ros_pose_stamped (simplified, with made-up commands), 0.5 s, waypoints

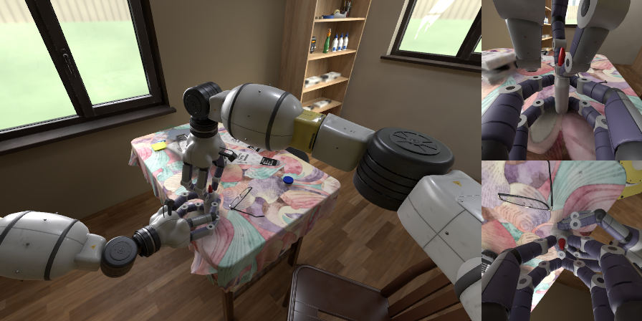R 731 237 121, 3 11 -99, -97 25 0, 22, tips 29 -23 234, 29 25 234, -29 9 229, -29 -10 229. L 718 216 45, 84 -50 -21, -52 -86 0, 25, tips 29 25 233, 29 -26 234, -29 -25 233, -29 25 233. Camera 159 13 660, 81 12 -57, 15 -99 0
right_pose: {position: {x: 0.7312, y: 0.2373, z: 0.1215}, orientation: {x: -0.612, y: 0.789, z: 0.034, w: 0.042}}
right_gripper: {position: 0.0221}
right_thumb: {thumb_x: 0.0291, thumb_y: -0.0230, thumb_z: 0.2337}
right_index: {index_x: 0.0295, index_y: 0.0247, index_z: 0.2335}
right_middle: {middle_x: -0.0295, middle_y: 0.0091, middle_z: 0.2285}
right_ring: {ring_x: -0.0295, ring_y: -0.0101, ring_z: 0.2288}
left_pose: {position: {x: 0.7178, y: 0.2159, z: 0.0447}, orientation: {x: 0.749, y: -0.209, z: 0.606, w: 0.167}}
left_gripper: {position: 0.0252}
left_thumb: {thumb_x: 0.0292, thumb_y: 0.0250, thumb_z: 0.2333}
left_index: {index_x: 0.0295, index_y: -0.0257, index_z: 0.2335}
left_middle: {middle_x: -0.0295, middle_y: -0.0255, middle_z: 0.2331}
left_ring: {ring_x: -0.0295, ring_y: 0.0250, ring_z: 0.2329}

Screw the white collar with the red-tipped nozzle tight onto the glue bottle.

right_pose: {position: {x: 0.7353, y: 0.2351, z: 0.1205}, orientation: {x: -0.557, y: 0.828, z: 0.029, w: 0.048}}
right_gripper: {position: 0.0076}
right_thumb: {thumb_x: 0.0294, thumb_y: 0.0043, thumb_z: 0.2219}
right_index: {index_x: 0.0295, index_y: -0.0158, index_z: 0.2149}
right_middle: {middle_x: -0.0295, middle_y: -0.0152, middle_z: 0.2162}
right_ring: {ring_x: -0.0295, ring_y: 0.0144, ring_z: 0.2165}
left_pose: {position: {x: 0.7177, y: 0.2166, z: 0.0450}, orientation: {x: 0.749, y: -0.207, z: 0.607, w: 0.168}}
left_gripper: {position: 0.0104}
left_thumb: {thumb_x: 0.0293, thumb_y: -0.0004, thumb_z: 0.2222}
left_index: {index_x: 0.0295, index_y: 0.0126, index_z: 0.2155}
left_middle: {middle_x: -0.0295, middle_y: 0.0115, middle_z: 0.2161}
left_ring: {ring_x: -0.0295, ring_y: -0.0113, ring_z: 0.2160}
